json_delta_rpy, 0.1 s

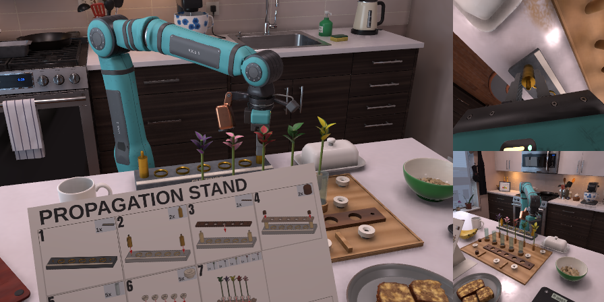R 382 340 64, 0 0 -100, 96 -29 0, 24. Camera 1488 79 582, -90 14 -42, 15 99 -1

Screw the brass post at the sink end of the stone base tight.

{"arm": {"rotation": {"roll": -0.1, "pitch": 0.2, "yaw": -6.1}, "grip": 0.15}}
